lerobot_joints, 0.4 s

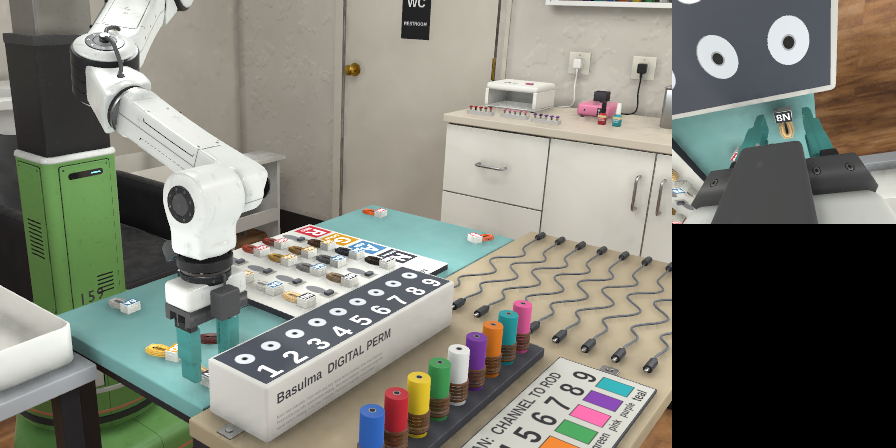R joints 58 70 -102 58 79 -69 4, 856 -355 31, 0 0 -100, -1 -100 0, 50. Torso joints 531. Base. Camera 1502 -888 494, -60 73 -31, 77 64 2
{"j1.pos": 58.2, "j2.pos": 69.8, "j3.pos": -102.1, "j4.pos": 57.7, "j5.pos": 78.5, "j6.pos": -69.2, "j7.pos": 4.2, "grip.pos": 53, "t1.pos": 531.5, "forward.pos": 0.0, "left.pos": 0.0, "turn_left.pos": 0.0}

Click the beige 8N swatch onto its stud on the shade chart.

{"j1.pos": 56.3, "j2.pos": 68.3, "j3.pos": -101.7, "j4.pos": 53.9, "j5.pos": 78.4, "j6.pos": -68.0, "j7.pos": 3.1, "grip.pos": 11, "t1.pos": 531.5, "forward.pos": -0.1, "left.pos": 0.0, "turn_left.pos": 0.0}
